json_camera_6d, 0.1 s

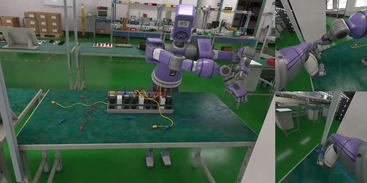R 637 69 1264, 27 80 53, 42 40 -82, 1, tips 18 35 105, 19 57 107, 7 46 63, -10 43 55. L 638 -79 1352, -51 79 35, 2 -40 92, 9, tips 17 -30 106, 18 -64 108, 7 -44 74, -10 -40 66. Base. Camera 692, 7 -91 -40
{"right": {"position": [0.637, 0.069, 1.264], "rotation": [0.867, -0.444, 0.224, 0.416, 0.399, -0.818], "gripper": 0.001, "thumb": [0.018, 0.035, 0.105], "index": [0.019, 0.057, 0.107], "middle": [0.007, 0.046, 0.063], "ring": [-0.010, 0.043, 0.055]}, "left": {"position": [0.638, -0.079, 1.352], "rotation": [-0.859, -0.477, -0.188, 0.019, -0.396, 0.918], "gripper": 0.009, "thumb": [0.017, -0.030, 0.106], "index": [0.018, -0.064, 0.108], "middle": [0.007, -0.044, 0.074], "ring": [-0.010, -0.040, 0.066]}, "base": [0.000, 0.000, 0.000]}

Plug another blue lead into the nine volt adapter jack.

{"right": {"position": [0.640, 0.066, 1.267], "rotation": [0.862, -0.450, 0.236, 0.429, 0.397, -0.811], "gripper": 0.000, "thumb": [0.020, 0.048, 0.098], "index": [0.022, 0.044, 0.099], "middle": [0.007, 0.046, 0.063], "ring": [-0.010, 0.044, 0.055]}, "left": {"position": [0.638, -0.079, 1.352], "rotation": [-0.859, -0.477, -0.188, 0.019, -0.396, 0.918], "gripper": 0.009, "thumb": [0.017, -0.029, 0.106], "index": [0.017, -0.065, 0.108], "middle": [0.007, -0.044, 0.074], "ring": [-0.010, -0.040, 0.065]}, "base": [0.000, 0.000, 0.000]}
